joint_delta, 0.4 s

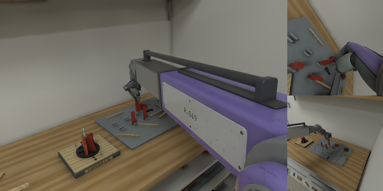R joints 21 86 243 -3 -44 -27, 837 -311 102, 1 -34 -94, 100 1 0, 0, tips 16 42 122, 17 59 122, 6 35 77, -8 29 65, -17 31 57. Torso joints 698. Base. Camera 50 214 498, 75 -54 -37, -61 -79 -7

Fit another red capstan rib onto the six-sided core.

R480517495641433302500t505533480i505469486m500499495r500500498l500500501
